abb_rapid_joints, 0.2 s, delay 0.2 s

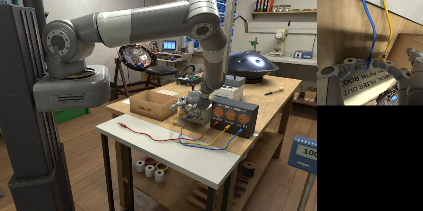R joints 21 76 48 93 -40 42 -123, 560 272 52, -19 50 -84, -69 54 48, 11, tips 0 -19 158, 30 95 176, 0 15 159, -30 96 176. Torso joints 940. Base. Camera 172 -726 522, 20 91 -36, 98 -22 0
MoveAbsJ [21.3,75.9,48.5,92.7,-39.7,42.0,-122.6], vmax, fine, tool0;
g_MoveTo 11.2;
Set_thumb [0.0,-19.4,158.1];
Set_index [30.3,95.2,176.0];
Set_middle [0.0,15.1,159.3];
Set_ring [-30.3,95.6,176.2];
Set_torso [939.8];
Set_base [0.0,0.0,0.0];

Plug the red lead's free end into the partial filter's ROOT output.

MoveAbsJ [21.5,68.6,48.4,101.4,-44.9,43.7,-128.4], vmax, fine, tool0;
g_MoveTo 20.0;
Set_thumb [0.0,-22.8,157.8];
Set_index [30.3,119.6,161.1];
Set_middle [0.0,20.5,160.2];
Set_ring [-30.3,119.9,161.0];
Set_base [0.2,0.0,0.0];
